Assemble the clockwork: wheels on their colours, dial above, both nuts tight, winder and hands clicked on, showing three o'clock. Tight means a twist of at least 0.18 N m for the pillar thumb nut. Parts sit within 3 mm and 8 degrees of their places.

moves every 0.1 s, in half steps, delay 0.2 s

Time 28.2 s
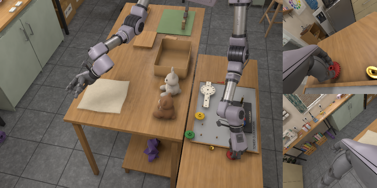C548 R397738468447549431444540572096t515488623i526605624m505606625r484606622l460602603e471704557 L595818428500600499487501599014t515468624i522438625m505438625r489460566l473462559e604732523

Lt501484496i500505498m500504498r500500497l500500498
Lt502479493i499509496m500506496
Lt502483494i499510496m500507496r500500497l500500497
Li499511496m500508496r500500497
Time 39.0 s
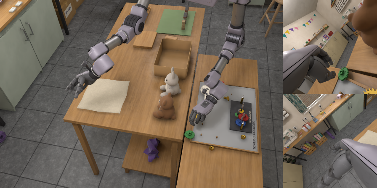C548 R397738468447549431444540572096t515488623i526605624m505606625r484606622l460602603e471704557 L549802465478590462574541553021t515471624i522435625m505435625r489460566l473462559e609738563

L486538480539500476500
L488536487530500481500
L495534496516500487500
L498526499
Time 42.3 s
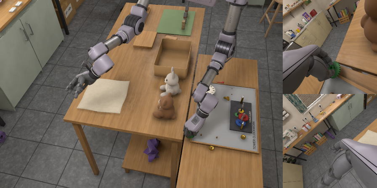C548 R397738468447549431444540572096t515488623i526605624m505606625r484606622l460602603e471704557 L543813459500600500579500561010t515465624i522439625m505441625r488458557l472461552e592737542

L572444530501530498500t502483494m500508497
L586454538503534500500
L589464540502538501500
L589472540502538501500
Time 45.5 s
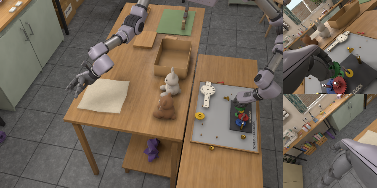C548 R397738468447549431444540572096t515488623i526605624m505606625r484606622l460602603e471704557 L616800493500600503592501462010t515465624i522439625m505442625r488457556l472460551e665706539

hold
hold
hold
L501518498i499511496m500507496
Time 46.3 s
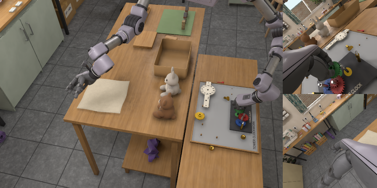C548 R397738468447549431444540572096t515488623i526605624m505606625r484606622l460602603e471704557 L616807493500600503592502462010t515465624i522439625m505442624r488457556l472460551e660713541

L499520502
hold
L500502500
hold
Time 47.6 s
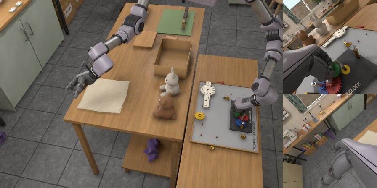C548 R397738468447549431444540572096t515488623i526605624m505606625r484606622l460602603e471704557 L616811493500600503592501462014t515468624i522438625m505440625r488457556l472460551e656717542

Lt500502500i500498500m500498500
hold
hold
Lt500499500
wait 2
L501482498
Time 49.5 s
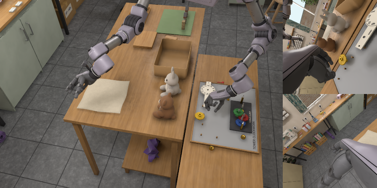C548 R397738468447549431444540572096t515488623i526605624m505606625r484606622l460602603e471704557 L571793482476589461592508461021t515471624i522435625m505436625r489460566l473462559e646725554

L426506481
L452506488
L470506492
L485506495
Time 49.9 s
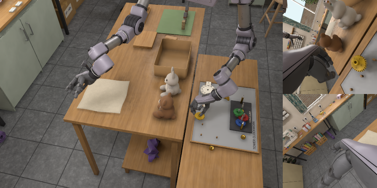C548 R397738468447549431444540572096t515488623i526605624m505606625r484606622l460602603e471704557 L552794477476589461592508461021t515471624i522435625m505436625r489460566l473462559e620736554

hold
hold
hold
B499500500
B490501500
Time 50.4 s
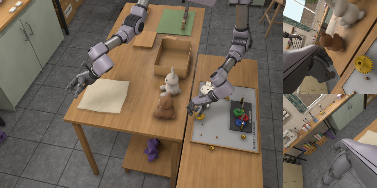C548 R397738468447549431444540572096t515488623i526605624m505606625r484606622l460602603e471704557 L550795476476589461592508461021t515471624i522435625m505436625r489460566l473462559e617737553

B475503500
B461505500
B454505500
L502500501 B456505500
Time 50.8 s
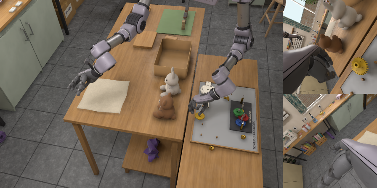C548 R403738475447549431444540572096t515488623i526605624m505606625r484606622l460602603e477704564 L556795483476589461592508461021t515471624i522435625m505436625r489460566l473462559e623737560

B467504500
B486502500
hold
hold
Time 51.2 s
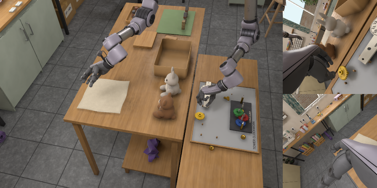C548 R412738487447549431444540572096t515488623i526605624m505606625r484606622l460602603e486704575 L566795495476589461592508461021t515471624i522435625m505436625r489460566l473462559e633737571

hold
hold
hold
hold
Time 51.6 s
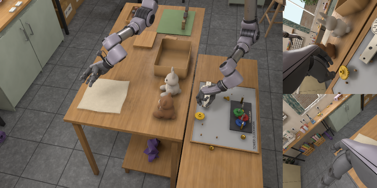C548 R411738486447549431444540572096t515488623i526605624m505606625r484606622l460602603e485704574 L564795494476589461592508461021t515471624i522435625m505436625r489460566l473462559e632737571

hold
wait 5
L491514487515500489500t500501500i500499500m500499500
L480528475531500479500t500502500i500498500m500498500
L473534466541500474500m500498500
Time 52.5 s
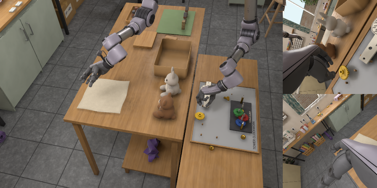C548 R411738486447549431444540572096t515488623i526605624m505606625r484606622l460602603e485704574 L564795494476589461592508461021t515471624i522435625m505436625r489460566l473462559e632737571

L478538473542500473500
L486540483537500476500
L491538489527500481500
L495532496515500489500
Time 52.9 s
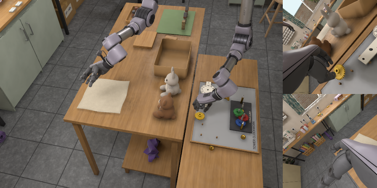C548 R411738486447549431444540572096t515488623i526605624m505606625r484606622l460602603e485704574 L560804489494599490593502462024t515473624i522433626m505434626r489460566l473462559e613735551

L498524499
L502518501
L502512501500500500500
hold
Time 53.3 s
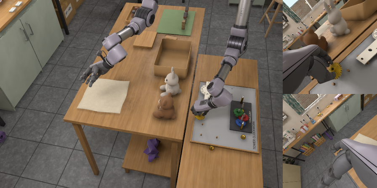C548 R411738486447549431444540572096t515488623i526605624m505606625r484606622l460602603e485704574 L560810488500600500593500462025t515473624i522433626m505433626r489460566l473462559e608733545

hold
L501500498
hold
hold
hold
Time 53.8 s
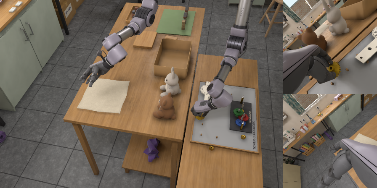C548 R411738486447549431444540572096t515488623i526605624m505606625r484606622l460602603e485704574 L560811488500600500593500462025t515473624i522433626m505433626r489460566l473462559e608733545

hold
Lt500497500i500504500m500504500
Lt500495500i499506500m500505500
L500502500m500506500
Lt500496500i499506500m500506500
Lt500496500
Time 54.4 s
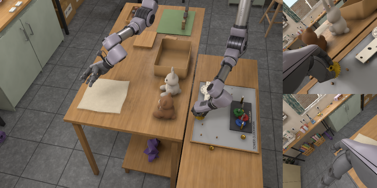C548 R411738486447549431444540572096t515488623i526605624m505606625r484606622l460602603e485704574 L560811488500600500593500462017t515470624i522437626m505437626r489460566l473462559e608733545

Li500501499
Lt501494498i500504498m500503498r500500499
Lt502487495i499508497m500506496r500500497l500500498
Lt503481493i499511497m500509496
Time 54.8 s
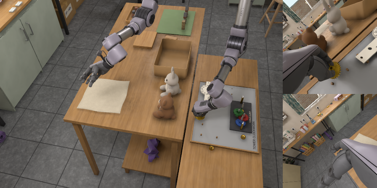C548 R411738486447549431444540572096t515488623i526605624m505606625r484606622l460602603e485704574 L560811488500600500593500462011t514467624i522440625m505442626r489460566l473462559e608733545

Lr500500497l500500497
Lt502483494i499511496r500500497
Lr500500497l500500498
Lr500500497l500500498
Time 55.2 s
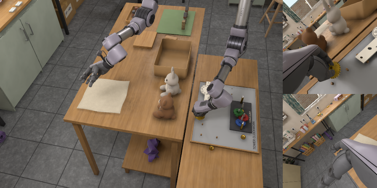C548 R411738486447549431444540572096t515488623i526605624m505606625r484606622l460602603e485704574 L560812488500600500593500462008t515466624i522441625m505443625r489460562l473462556e608733545

hold
Lr500499497l500499498
hold
Lr500499498l500499498
L500494500
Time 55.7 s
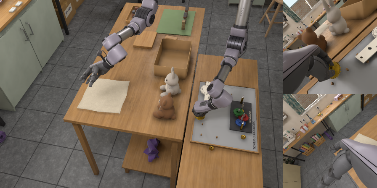C548 R411738486447549431444540572096t515488623i526605624m505606625r484606622l460602603e485704574 L560812488500600500593500462008t515466624i521441625m505444625r489460559l473462554e608733545

L500482500r500499499l500499498
L504464501500504500500
L511448502500508500500
L527438505500514500500
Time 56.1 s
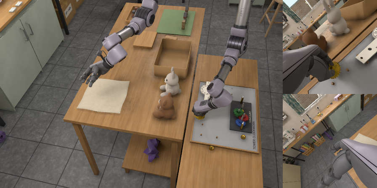C548 R411738486447549431444540572096t515488623i526605624m505606625r484606622l460602603e485704574 L560809488500600500592500462008t515466624i521441625m505444625r488458556l472461551e609733546

L550434509501520498500
L572438512503524500500
L586444514503528500500
L595454516503532500500
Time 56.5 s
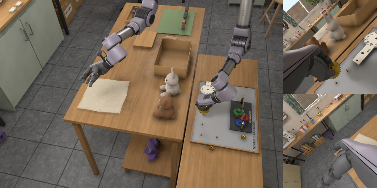C548 R411738486447549431444540572096t515488623i526605624m505606625r484606622l460602603e485704574 L568795490500600500587499451008t515466624i521441625m505444625r488458556l472460551e619734548

L595464516503532500500
L599472517503532500500
L602478517501534498500
L602484517501532498500
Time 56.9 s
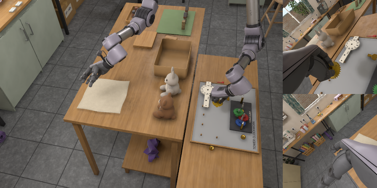C548 R411738486447549431444540572096t515488623i526605624m505606625r484606622l460602603e485704574 L588786493500600500574500433008t515466624i521441625m505444625r488458556l472460551e638730546

L600488515503530500500
L595496516504526498500
L583506514503522500500
L562514511501516498500
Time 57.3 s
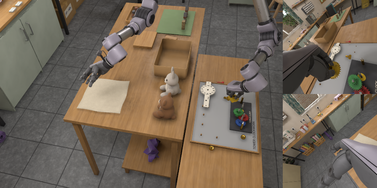C548 R411738486447549431444540572096t515488623i526605624m505606625r484606622l460602603e485704574 L610783497501600501556500417008t515466624i521441625m505444625r488458556l472460551e656722546

L542522507501510498500
L523524504500506500500
L507520501500504500500
L500512500
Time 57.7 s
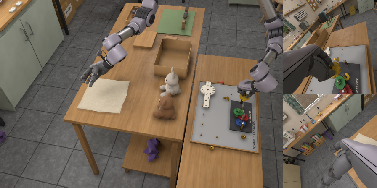C548 R411738486447549431444540572096t515488623i526605624m505606625r484606622l460602603e485704574 L621785499502600502548501412008t515466624i521441625m505444625r488458556l472460551e661720546

L497506500
hold
hold
hold
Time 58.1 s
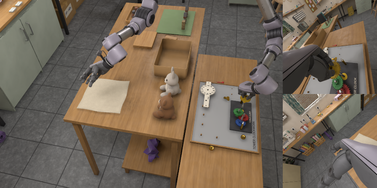C548 R411738486447549431444540572096t515488623i526605624m505606625r484606622l460602603e485704574 L622789500502600502546501411008t515466624i521441625m505444625r488458556l472460551e659721547

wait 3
L500502500
L500506500499498502500
L500508500
L501510498
L500510500
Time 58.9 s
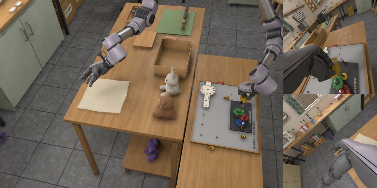C548 R411738486447549431444540572096t515488623i526605624m505606625r484606622l460602603e485704574 L622789500501600501546501411008t515466624i521441625m505444625r488458556l472460551e659721547

L500512500
L500512500
L500512500
L500510500
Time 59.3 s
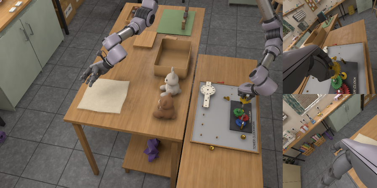C548 R411738486447549431444540572096t515488623i526605624m505606625r484606622l460602603e485704574 L622792500501600501547501412008t515466624i521441625m505444625r488458556l472460551e657722547

L500510500
L500510500498500499500
L500512500
L500512500
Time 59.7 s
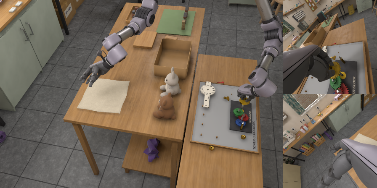C548 R411738486447549431444540572096t515488623i526605624m505606625r484606622l460602603e485704574 L622794500501600501547501412008t515466624i521441625m505444625r488458556l472460551e656723547

L500500500m500506497r500499500l500499500
hold
hold
hold
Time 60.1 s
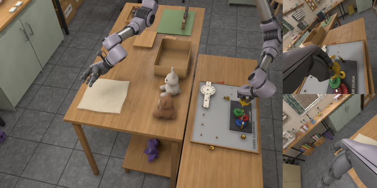C548 R411738486447549431444540572096t515488623i526605624m505606625r484606622l460602603e485704574 L622795500502600501547500412008t515466624i521441625m505444625r488458556l472460551e655724548

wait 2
L497500500
L496502502
L496502499
L498500496
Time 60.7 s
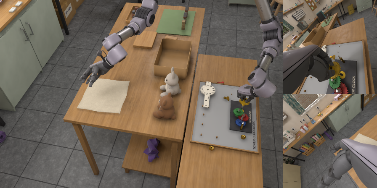C548 R411738486447549431444540572096t515488623i526605624m505606625r484606622l460602603e485704574 L622795500502600501547500412008t515466624i521441625m505444625r488457556l472459551e655724548

L501500496
L503500497
L504500498
L506500500
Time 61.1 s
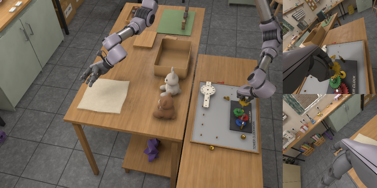C548 R411738486447549431444540572096t515488623i526605624m505606625r484606622l460602603e485704574 L622795499502600501547500412008t515466624i521441625m505443625r488457556l472459551e654724547

L504500501
L503500503
L500500503t501485495i499509497m500505498
L497500503t501488496i500507498m500503499
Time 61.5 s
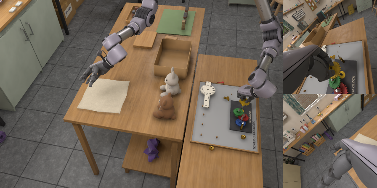C548 R411738486447549431444540572096t515488623i526605624m505606625r484606622l460602603e485704574 L622795500501600501547500412009t515466624i521441625m505443625r488457556l472459551e655724547

L496500502
L496500499m500504498
L498502496i499508497
L503502497
